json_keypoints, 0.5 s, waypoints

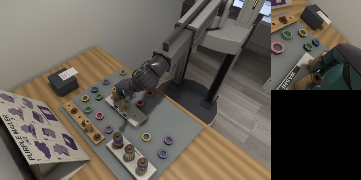R 710 -72 107, 1 0 -100, -5 -100 0, 17, tips 16 31 122, 24 64 123, 6 64 123, -8 28 65, -16 31 57. Base. Camera 1087 303 805, -49 -41 -77, -62 78 -1
{"arm": {"points": [708.6, -71.9, 227.3, 710.5, -53.4, 107.2, 708.6, -90.8, 107.3], "thumb": [16.2, 31.3, 121.8], "index": [24.5, 63.6, 122.9], "middle": [5.6, 63.9, 122.5], "ring": [-7.7, 27.9, 65.1], "little": [-16.4, 30.6, 56.6]}, "base": [0.0, 0.0, 0.000]}

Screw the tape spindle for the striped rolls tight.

{"arm": {"points": [709.8, -71.7, 227.8, 716.8, -64.3, 107.7, 701.4, -81.1, 108.0], "thumb": [16.3, 42.7, 118.2], "index": [22.6, 55.5, 121.0], "middle": [5.6, 57.6, 120.1], "ring": [-7.9, 27.9, 64.3], "little": [-16.0, 30.6, 57.3]}, "base": [-0.1, 0.1, 0.000]}
